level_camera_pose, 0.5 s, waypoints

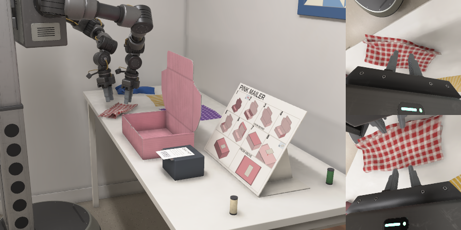R -226 570 2132, -16 99 6, 32 0 95, 28. L -323 570 2165, 16 99 -6, 33 0 94, 28. Base. Camera 1412, 0 29 96, 100 -1 0
R444643783484599506532500595028 L419642791516599494533500594028 B500500500

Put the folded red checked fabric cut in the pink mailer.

R442643783483598506534500594068 L419644791516599494533500594068
